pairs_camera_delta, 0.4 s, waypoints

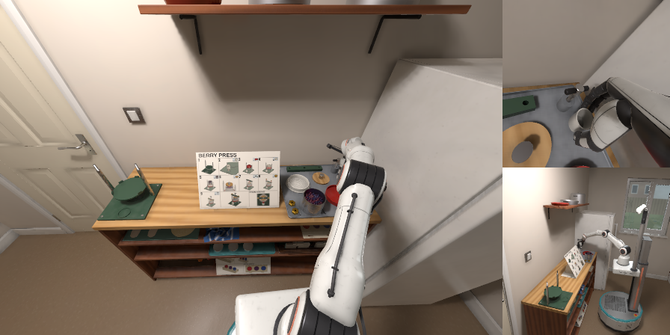R 564 32 1064, 1 76 65, 75 -44 50, 56, tips 22 27 177, 33 105 178, 9 105 178, -14 57 94, -30 56 84. Base. Camera 775, 0 -76 -65

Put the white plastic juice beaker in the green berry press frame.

position x=+0 y=+0 z=+0 grip=-24 thumb thumb_x=+0 thumb_y=+8 thumb_z=+0 index index_x=+0 index_y=-5 index_z=+0 middle middle_x=+0 middle_y=-8 middle_z=+0 ring ring_x=+0 ring_y=+0 ring_z=+0 little little_x=+0 little_y=+0 little_z=+0
